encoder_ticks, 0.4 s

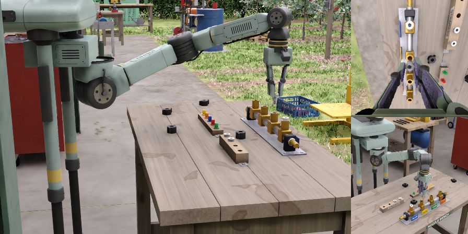R joints -36 109 81 62 77 107 52, 836 29 173, 0 0 -100, -99 -15 0, 19. Torso joints 606. Base. Camera 473 -1619 518, 1 97 -26, 100 -1 -1
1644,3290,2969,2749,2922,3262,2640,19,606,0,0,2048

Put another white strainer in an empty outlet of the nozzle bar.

1635,3276,2974,2771,2926,3247,2625,14,606,0,0,2048
